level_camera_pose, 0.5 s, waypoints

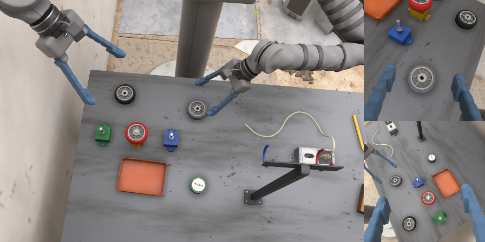R -133 722 377, 54 80 -26, -43 0 -90, 124. L 150 1025 467, -61 77 -19, -30 0 95, 99. Camera 1130, 6 93 35, 100 -7 0
R467681344554580474457500410124 L537756367439577481470500595099

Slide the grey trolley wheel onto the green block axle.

L532777365439577481470500595099
